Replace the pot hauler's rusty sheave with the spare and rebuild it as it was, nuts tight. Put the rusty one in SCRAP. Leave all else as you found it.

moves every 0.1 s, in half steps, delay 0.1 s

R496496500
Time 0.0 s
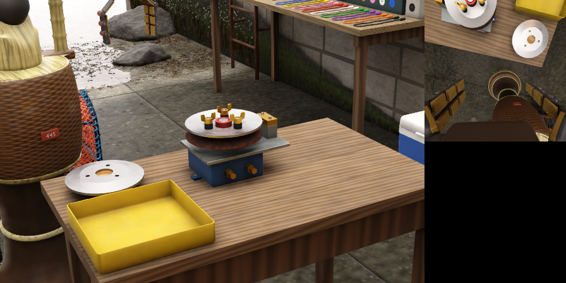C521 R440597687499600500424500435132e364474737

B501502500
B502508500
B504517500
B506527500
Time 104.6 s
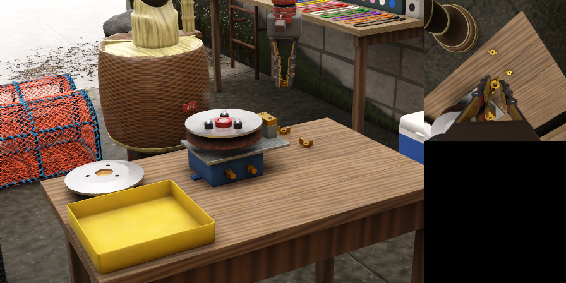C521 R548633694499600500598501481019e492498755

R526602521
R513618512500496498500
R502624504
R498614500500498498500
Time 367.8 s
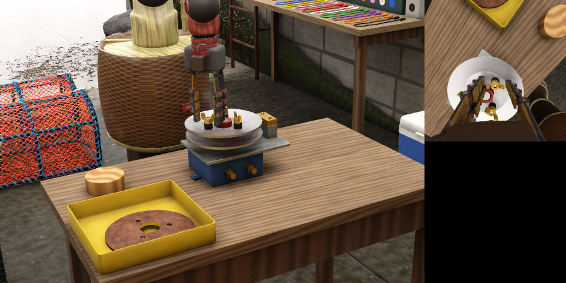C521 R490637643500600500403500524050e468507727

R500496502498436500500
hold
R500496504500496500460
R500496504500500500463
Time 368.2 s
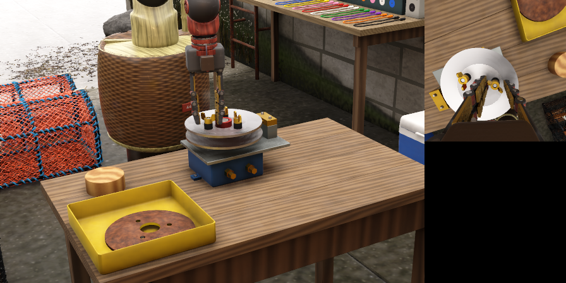C521 R490637643500600500401500486034e468507728

Re508496483
hold
Re508498483
hold
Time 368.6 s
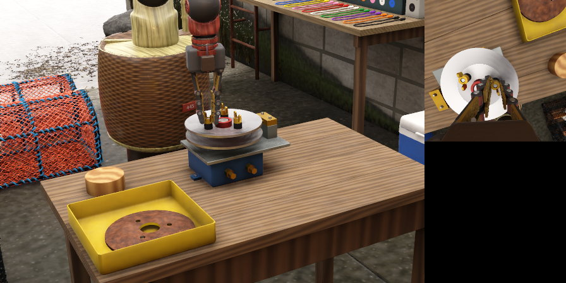C521 R490637643500600500401500486019e468506727

hold
R500496504500514500500
R500496504500528500500
R500496504500538500500
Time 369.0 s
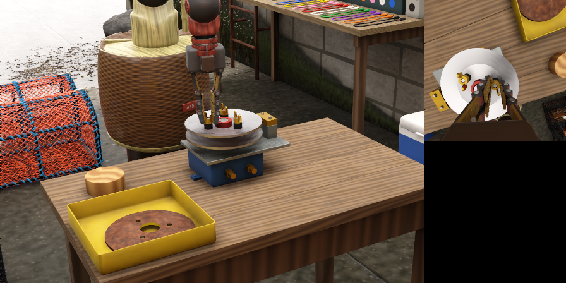C521 R490637643500600500400500491019e468506727

R500496504500540500500
R500496504500542500500
R500496504500544500500
R500496504500540500500
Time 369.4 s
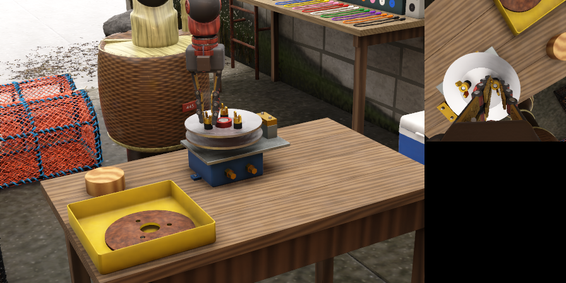C521 R490637643499600500402499518019e468506727

R498496504500534498500
R498496502500522498500
R496496502500512498500
hold
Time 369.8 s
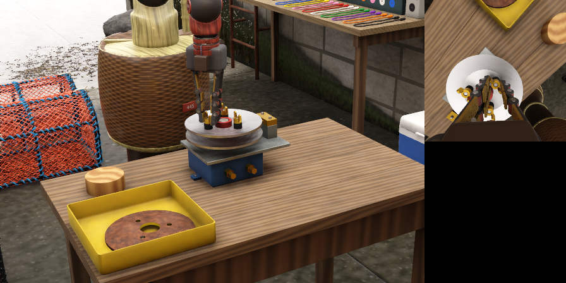C521 R490637643499600500406499535023e468507727

R496496502
R496496502500506498523
hold
hold
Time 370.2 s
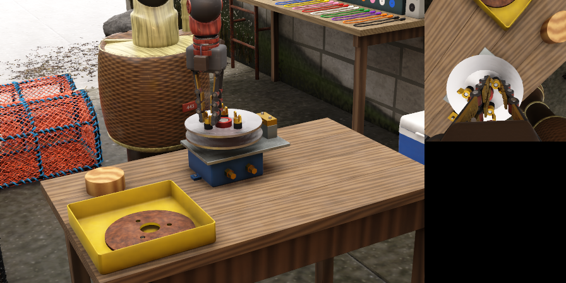C521 R490637643499600501407499536023e468507727

hold
hold
hold
hold
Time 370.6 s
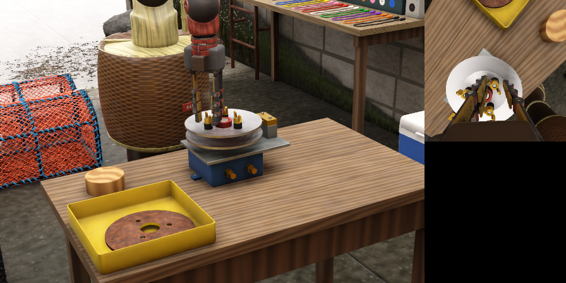C521 R489637643500600501407500538045e468507727

Re505496489
R502494504
R500480504
R500458504
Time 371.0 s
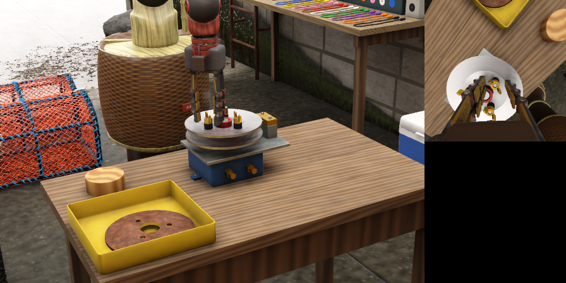C521 R490636643500600501407500538046e468505727

R500428504
R499410508500498500500
R496404518500494500500
R492412533500488500540
